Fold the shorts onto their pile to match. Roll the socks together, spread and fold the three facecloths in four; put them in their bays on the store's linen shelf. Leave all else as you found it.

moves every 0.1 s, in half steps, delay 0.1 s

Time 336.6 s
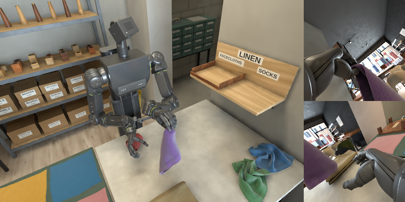C536 R472692404579535450447498415063t513501605i518577605m503577605r490577602l477578591e390698486 L508636383545538419482593533003t512465602i518450605m503448606r489455602l477454591e518678484

R452498487489472520500t500501500i500499500 L501516504505490503500e510490494
R450496487489468522500t500503500i500498500m500498500 L501520504507490506500
R450496487489468524500t500499500i499500500m501500500r500499500l500502499 L501524504507490504500
R452494485489468524500t500504500i500498500m500499500 L501524506507490504500e493500496
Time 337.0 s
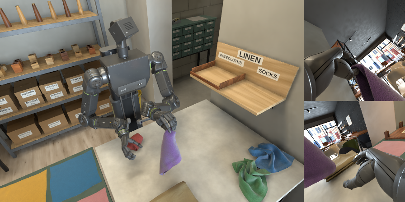C536 R466692402581541459459489409059t513504605i518575605m503576605r490577602l477575592e378695480 L508639383548541422479591535003t512465602i518450605m503448606r489455602l477454591e519677484

R456494486489468524500t500499500i499500500r500499500 L501524506507490504500e497498495
R460494485489466524500t500504500i500498500m500499500r500499500l499502499 L501524506507490506500e501494494
R466496486489466524500t500500499i500499500m500499500r500498500 L503524507507490506500e501494494
R468496487488466526500t500504500i500498500r500499500 L503526507505490505500e498498498
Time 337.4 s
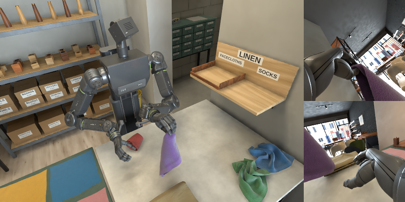C536 R459692400582550471479479405057t513505605i517574605m503575605r490576602l478574592e362685470 L508643384551545427474589537003t512465603i518450605m503448606r489455602l477454591e518677483

R472496486488468526500t500499500i500499500m500498500r500499500l499502500 L503526507505492505500
R475496484488468526500r500499500 L503528507505494505500m501506498
R477498483489466524500t500499500m500498500r500498500l500501500 L502528509507494506500
R478498481489466524500 L502530509e499504504
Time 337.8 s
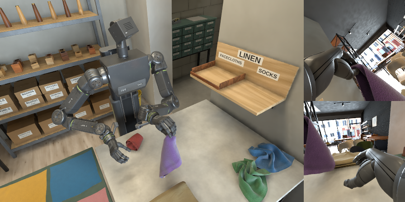C536 R454692398578559482500471404055t513506605i517573605m503573605r490574602l477575592e352671459 L509648385553549430470587539003t512465603i518450605m503448606r489455602l477454591e518677483

R480498479489466524500l500499500 L502530509507496504500e503502503
R480498477489468524500t500505500i500497500m500499500 L502530511507496506500e505502503
R485498476489468524500t500502500i500498500r500499500l500499500 L502530511507496506500
R487498477489468524500t500505500i500498500m500498500 L503532513505494505500
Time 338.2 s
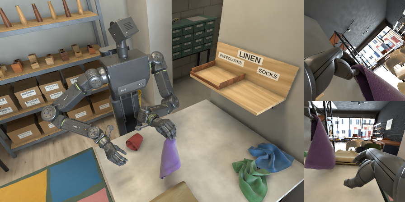C536 R450692394571570493524467409051t513508605i517571605m503572605r490573602l478571593e346654447 L509654386553553434467585542003t512465603i518451605m504448606r489455602l477454591e518678484

R491498476488466526500t499500500r500498500l499501499 L503532513505494505500
R495500476488466526500t500499500l499502499 L503532513505496505500i499507498
R499498477488466526500t500499500m500499500 L503530515507498506500e486516515
R503500478489468524500 L504530519507500506500e487520522
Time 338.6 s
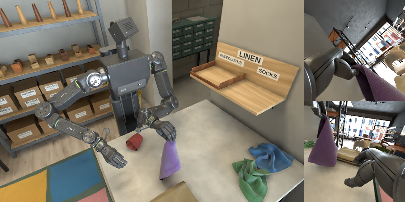C536 R449693390561579501545466418049t513508605i517570605m503571605r490571602l478570593e347643439 L509659388553557437463582543003t512465603i517451605m504448606r489455602l477454591e517680486

R507498479489468524500r500499500 L505528524507502506500r500501500l500501500e481526529
R511500480489468524500t500505500i500497500m500498500l499502499 L503530531507502506500e478532536
R515498479489468524500t500500499i501500500m500499500r500499500l499503499 L504530536507504506500e476536542
R519500480488468526500t500505500i500497500m500498500l499501499 L505530542507504506500e484534544
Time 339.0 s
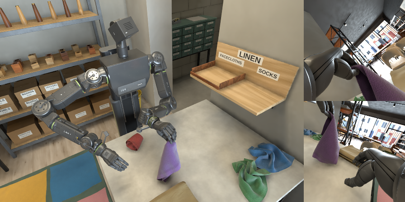C536 R450694386550586506563468429045t513511604i518569605m503569605r490570602l477569593e352635431 L509664392550561439461579547003t512466603i517451605m504449606r489455602l477454591e514685492

R523498478488468526500t500499500i500499500m500499500r500499500l499502499 L504530546507504506500
R525500479488466526500 L505530552509504506500
R529500482488466526500t500499500r500499500l500502498 L506530557509504506500
R530500484489464524500 L506530559509504506500
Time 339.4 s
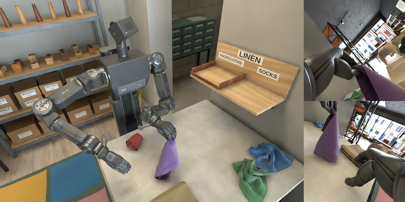C536 R453694383538592508577474442045t513511604i518568605m503568605r490569602l477568593e357631426 L510669398547564440460576551003t512466603i517451605m504449606r489456602l477455591e513689498

R531502488489466524500m500499500r500499500l500501499 L506530559507504506500
R533502489489468524500l499501499 L505532561509504506500
R535504491489470522500 L507534561510506508500
R539504492489472520500 L509534563512508509500
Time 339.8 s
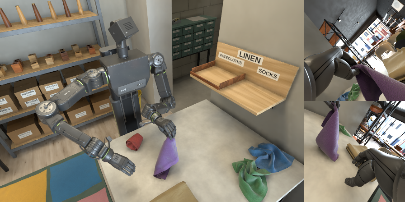C536 R458695380522597508590483461044t513511604i518568605m503568606r490569602l477570592e366631419 L511675409543570442459572556003t512466603i517451605m504449606r489456602l477455591e516693508

R544506495490474518500 L510534568512510509500e531512562
R551508499490476518500 L511534572514512509500e527512572
R557510500490476518500 L510536576514512509500e508516584
R561510503490476518500 L511538580514512509500e483520595
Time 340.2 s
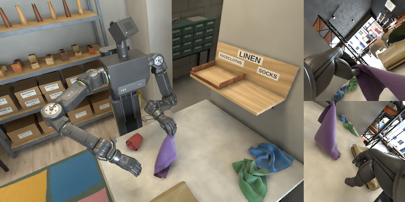C536 R465697379511599505596491475044t513511604i518568605m503567606r490568602l476570591e376631414 L512681419535576445459565564003t512466603i517451605m504449606r489456602l477455591e519696520

R563510504492476517500 L511536582514512509500e468520599
R556508506493480515500 L509532572513510507500e464516588
R546506506494486511500 L508524557509508506500e477508569
R528502504496492507500 L504514536505504503500
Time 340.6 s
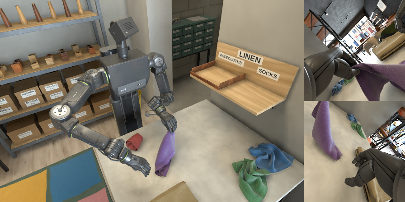C536 R473698379502600502599498486044t513511604i518568605m503567606r490568602l476570591e384632411 L513686430529581448461559570003t513466603i517451605m504449605r489456602l477455591e516698532

R514502503497496503500
L500502508
hold
hold
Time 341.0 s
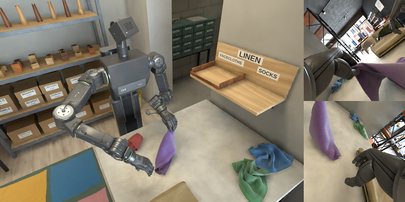C536 R476699379500600501599500489044t513511604i518568605m503567606r490568602l476570591e389632410 L513687433528582449461558572003t513466603i517451605m504449605r489456602l477455591e514698537

hold
hold
hold
hold
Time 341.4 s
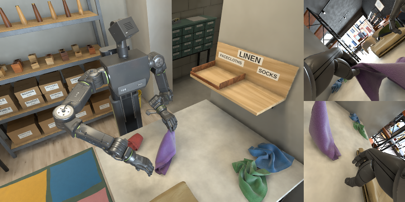C536 R476699380500600501599500489044t513511604i518568605m503567606r490568602l476570591e389632410 L514688433528582450461558572003t513466603i517451605m504449605r489456602l477455591e514698537

L487490503500504500500
L474484505500510500500
L456476507500514500500
L445474508500518500500
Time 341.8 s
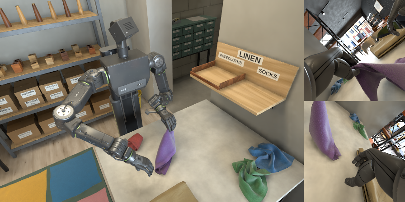C536 R476699380500600501599500489044t513511604i518568605m503567606r490568602l476570591e389632410 L510686433526582449464557573003t513466603i517451605m504450605r489456602l477455591e514699537

L437476509500520500500
L433484508502520500500
L431492505504520501500
L429498505505518503500
